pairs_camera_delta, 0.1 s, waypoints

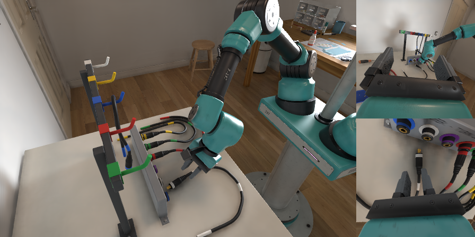R 40 168 692, -50 74 45, -68 -66 33, 27. L 462 93 396, -95 -31 -7, 16 -64 75, 94. Camera 665, 1 -76 -65

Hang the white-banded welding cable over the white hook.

R: position x=+31 y=-4 z=-1 rotation rx=+1.9 ry=-2.7 rz=-8.0 grip=-2 | L: position x=+0 y=-1 z=+0 rotation rx=+0.1 ry=+0.2 rz=-0.2
